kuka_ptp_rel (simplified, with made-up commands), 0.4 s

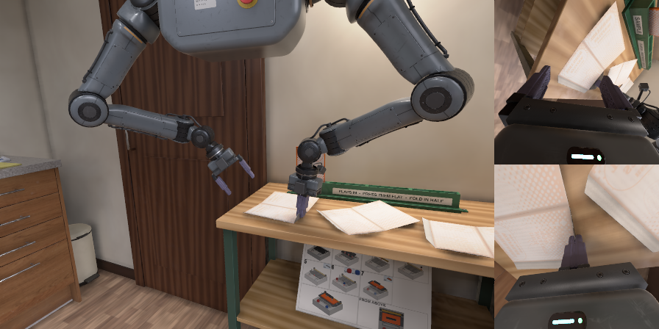R joints -12 40 -50 111 -33 -60 -71, 166 -142 822, 4 12 -99, -30 -94 -13, 0. L joints -23 37 -30 118 -39 -36 -80, 215 80 897, 16 -55 -82, 22 -79 58, 94. Torso joints 604. Base. Camera -692 -223 1164, 94 28 -21, 28 -96 -3

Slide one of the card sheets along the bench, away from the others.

R: PTP_REL {A1 -4.96, A2 3.40, A3 -5.46, A4 0.81, A5 22.39, A6 13.13, A7 -7.56}
R: GRIP(0.5)
